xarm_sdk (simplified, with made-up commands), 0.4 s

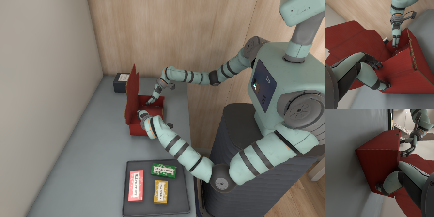R 558 -201 29, 65 -1 -76, 9 99 6, 4, tips 6 31 101, 14 46 103, 3 49 102. L 555 8 77, 20 -33 -92, -47 79 -39, 45, tips 11 -10 105, 18 -66 106, 3 -69 104. Base. Camera 440 638 720, 3 -75 -66, -100 -6 2
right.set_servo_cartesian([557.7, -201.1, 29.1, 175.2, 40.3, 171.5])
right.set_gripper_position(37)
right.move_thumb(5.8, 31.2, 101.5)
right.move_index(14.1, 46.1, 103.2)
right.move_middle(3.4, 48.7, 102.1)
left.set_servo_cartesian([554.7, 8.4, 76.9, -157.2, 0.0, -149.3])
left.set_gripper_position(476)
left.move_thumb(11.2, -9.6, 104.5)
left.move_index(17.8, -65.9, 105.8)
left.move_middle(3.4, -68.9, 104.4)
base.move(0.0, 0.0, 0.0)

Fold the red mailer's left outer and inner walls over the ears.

right.set_servo_cartesian([560.5, -201.1, 18.5, 175.0, 40.8, 171.7])
right.set_gripper_position(0)
right.move_thumb(15.0, 53.9, 91.7)
right.move_index(16.3, 31.8, 96.9)
right.move_middle(3.6, 46.2, 101.0)
left.set_servo_cartesian([556.9, 5.7, 74.0, -159.9, 2.6, -151.0])
left.set_gripper_position(341)
left.move_thumb(13.2, -13.2, 104.5)
left.move_index(17.8, -69.4, 105.3)
left.move_middle(3.4, -67.9, 105.4)
base.move(0.1, 0.0, 0.0)
